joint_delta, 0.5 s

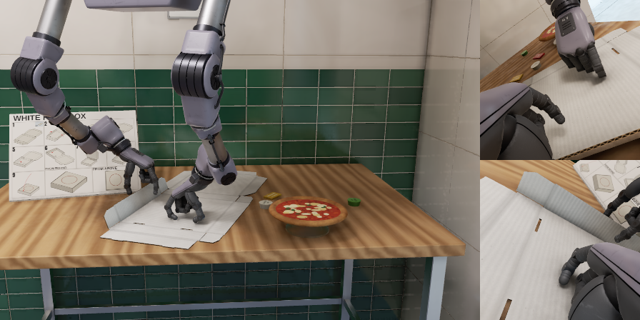R joints -36 -4 75 -135 43 66, 70 -62 3, -3 -8 -100, 21 97 -9, 34, tips 15 13 111, 24 80 110, 5 44 74, -11 40 66, -27 37 59. L joints -30 8 80 -120 56 73, 152 129 51, -6 -7 -100, -26 96 -6, 47, tips 15 -4 124, 24 -90 125, 5 -44 74, -11 -40 66, -27 -38 60. Torso joints 708. Base. Camera -1080 -637 506, 91 33 -24, 34 -94 0

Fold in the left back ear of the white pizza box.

R507504478475475506499t499500500i500498508m500500500r500500500l500500500 L555455460521256552501t500501500i500500500m500500500r500500500l500500500 T499 B500500500
